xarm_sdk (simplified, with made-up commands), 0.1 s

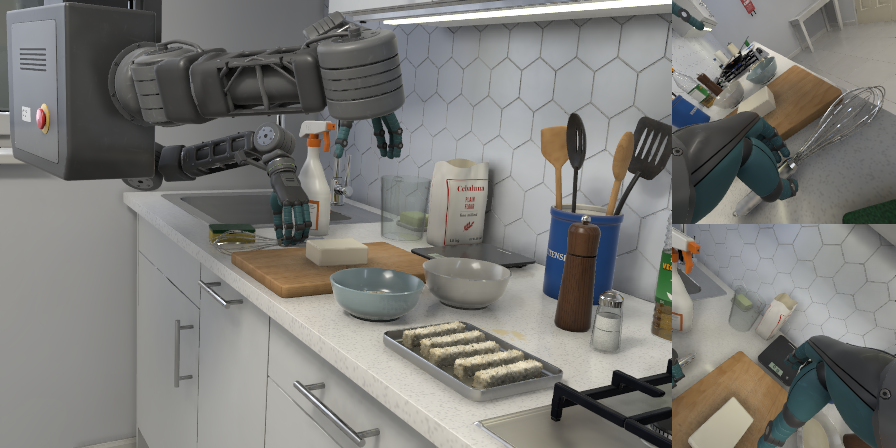R 430 -239 1145, 0 0 -100, 100 0 0, 96, tips 15 -12 123, 21 106 124, 4 106 125, -13 107 122. L 409 -25 939, 0 -1 -100, 17 99 -1, 32, tips 15 -23 124, 21 -70 126, 4 -70 125, -13 -71 122. Base. Camera -430 -1239 1269, 62 76 -20, 78 -62 6
right.set_servo_cartesian([430.3, -239.5, 1145.3, -180.0, 0.0, 90.0])
right.set_gripper_position(850)
right.move_thumb(15.0, -12.0, 123.1)
right.move_index(21.1, 105.6, 124.2)
right.move_middle(4.0, 106.3, 125.3)
right.move_ring(-12.5, 106.7, 121.6)
left.set_servo_cartesian([409.3, -25.1, 938.8, -179.3, -0.1, 170.2])
left.set_gripper_position(286)
left.move_thumb(15.1, -23.2, 124.1)
left.move_index(21.1, -70.5, 125.5)
left.move_middle(4.1, -70.4, 125.2)
left.move_ring(-12.5, -70.8, 121.6)
base.move(0.0, 0.0, 0.0)

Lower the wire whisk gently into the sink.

right.set_servo_cartesian([430.5, -239.4, 1145.3, -180.0, 0.0, 90.0])
left.set_servo_cartesian([409.1, -24.8, 936.0, -179.3, 0.0, 170.2])
left.set_gripper_position(285)
left.move_thumb(14.9, -22.7, 124.0)
left.move_index(21.1, -70.5, 124.8)
left.move_middle(3.9, -71.0, 125.4)
